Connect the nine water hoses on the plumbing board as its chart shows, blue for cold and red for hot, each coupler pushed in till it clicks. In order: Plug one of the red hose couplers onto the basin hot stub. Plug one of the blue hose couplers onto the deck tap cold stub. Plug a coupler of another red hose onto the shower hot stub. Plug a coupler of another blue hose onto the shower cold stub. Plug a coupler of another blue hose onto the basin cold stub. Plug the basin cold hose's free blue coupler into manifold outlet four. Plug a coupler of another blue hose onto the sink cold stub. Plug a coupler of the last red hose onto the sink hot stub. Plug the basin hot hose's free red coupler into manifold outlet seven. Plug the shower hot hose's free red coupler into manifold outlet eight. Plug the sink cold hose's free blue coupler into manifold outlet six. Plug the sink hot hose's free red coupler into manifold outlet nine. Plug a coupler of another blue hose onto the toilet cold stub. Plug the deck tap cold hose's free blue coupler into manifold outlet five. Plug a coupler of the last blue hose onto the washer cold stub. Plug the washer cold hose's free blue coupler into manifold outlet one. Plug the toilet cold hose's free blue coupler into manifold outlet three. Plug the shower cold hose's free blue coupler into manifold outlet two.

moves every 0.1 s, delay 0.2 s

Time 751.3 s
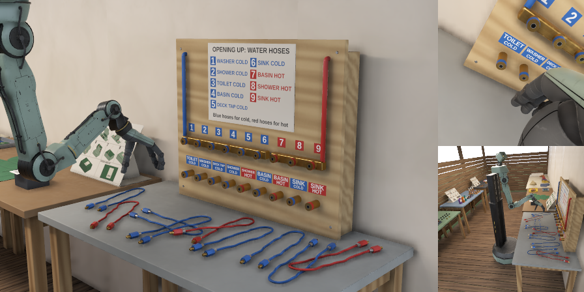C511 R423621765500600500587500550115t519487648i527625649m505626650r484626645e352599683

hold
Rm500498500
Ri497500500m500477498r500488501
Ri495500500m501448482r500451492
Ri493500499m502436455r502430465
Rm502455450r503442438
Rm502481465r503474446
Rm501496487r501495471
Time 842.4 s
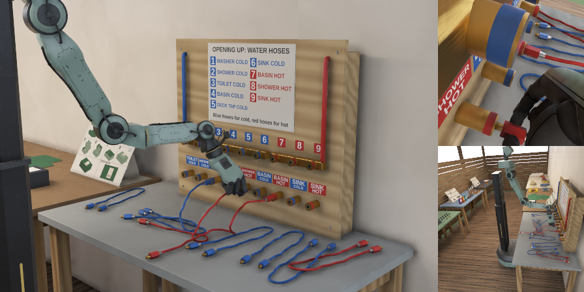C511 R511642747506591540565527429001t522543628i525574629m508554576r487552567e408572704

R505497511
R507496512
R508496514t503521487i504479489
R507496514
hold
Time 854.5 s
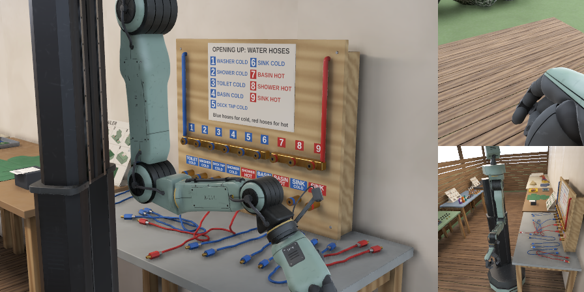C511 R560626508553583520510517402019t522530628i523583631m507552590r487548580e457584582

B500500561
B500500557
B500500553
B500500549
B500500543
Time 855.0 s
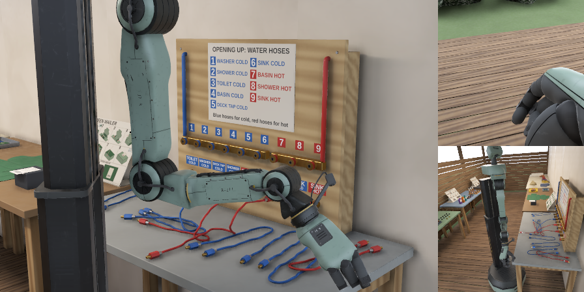C511 R575626539547583531532517407019t522530628i523583631m507552590r487548580e457584586

B500500538
R500500499 B500500532
B500500526
B500500519
B500500513
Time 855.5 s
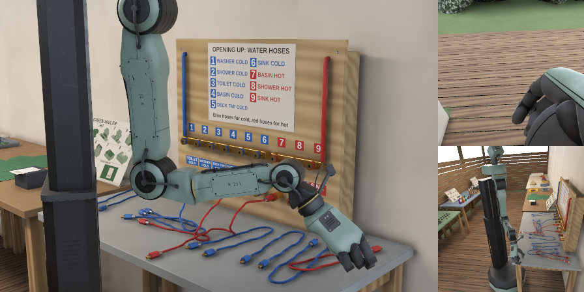C511 R580626560541583538546517413019t522530628i523583631m507552590r487548580e457584589

R500500499500501500500 B500500506
hold
hold
R491499512500499500500
R481499525500497500500
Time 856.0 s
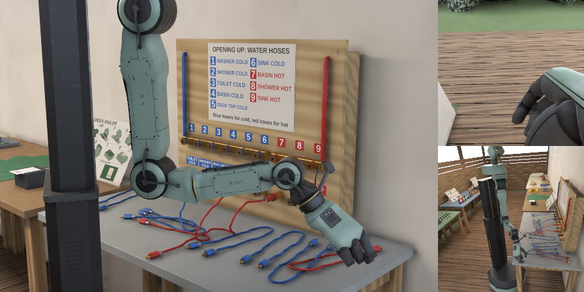C511 R581627564541583539548517414019t522530628i523583631m507552590r487548580e457584590

R473502535500488500500
R470505540500478501500
R470506541500472503500
R471506540501470504500
R472506538502468504500
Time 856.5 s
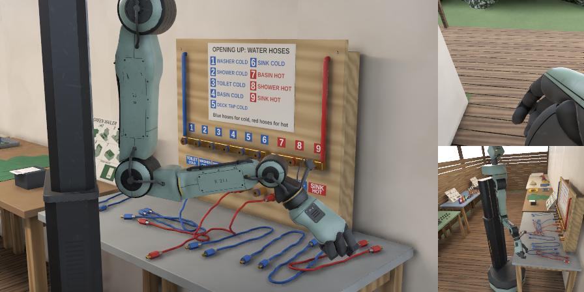C511 R568628581529584546566517427019t522530628i523583631m507552590r487548580e443583593

R473505538503466503500
R474505538503465501500
R474505538503466499500
R474505538503466497500
R473506538503466496500
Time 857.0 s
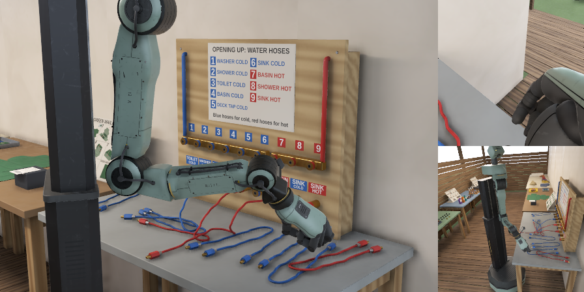C511 R551631602494583555595522478019t522530628i523583631m507552590r487548580e441583593

R472506538503466495500
R472505540502466495500
R472506540502467495500
R472506539502467495500
R473506539502466496500
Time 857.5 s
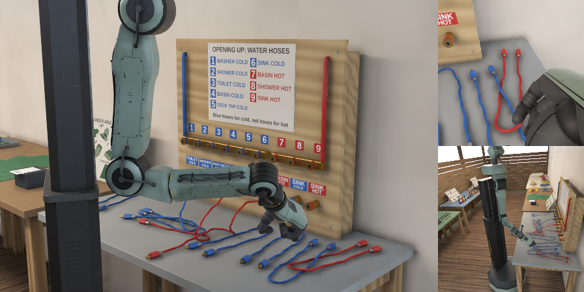C511 R535634623469584545591513539019t522530628i523583631m507552590r487548580e441583591

R474506538503466497500
R473507538503466498500
R473507538502467499500
R473507538502467500500
R472508539503466500500
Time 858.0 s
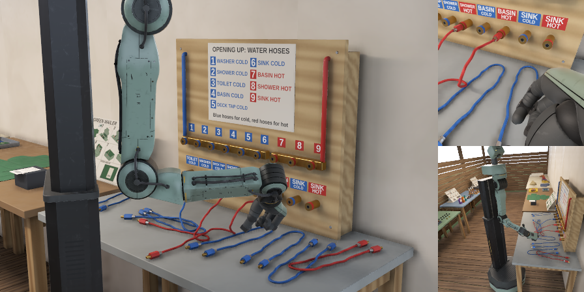C511 R519638643453585521550507586019t522530628i523583631m507552590r487548580e451584589

R471508540503466500500
R470509541503467500500
R469511542503468500500
R467513542503469501500
R467514540502472501500
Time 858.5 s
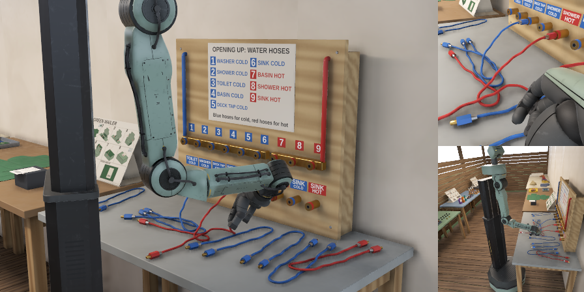C511 R502643663449586491489504599019t522530628i523583631m507552590r487548580e467583597

R469515537502475501500
R474517529503481500500
R480519520502487500500
R488513510
R496504504501499500500
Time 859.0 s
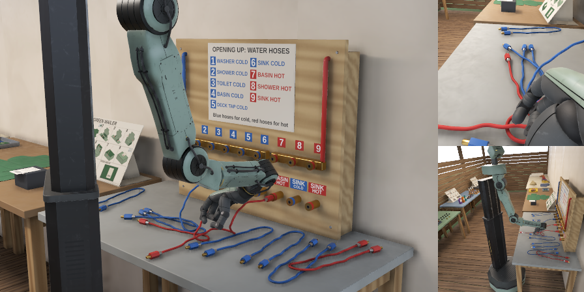C511 R487651680457586472447501585019t522530628i523583631m507552590r487548580e476580612

hold
R501500500501500500500
hold
R500500500
R495505493502500501500
